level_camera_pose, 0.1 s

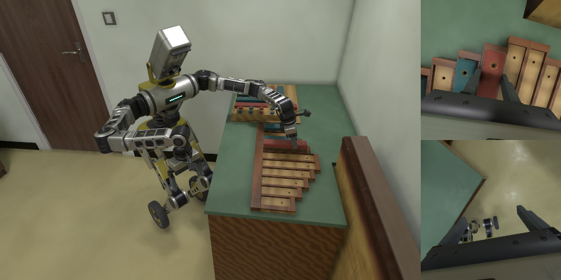R -141 753 763, 0 100 0, -77 0 -64, 110. L 344 812 1034, 30 95 -6, -18 0 -98, 43. Base. Camera 1652, -4 60 80, 100 7 0
R465688441500600500423500436110 L586703509530595494482500402043 B500500500

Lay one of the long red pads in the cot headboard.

L586705509533594494483500402033
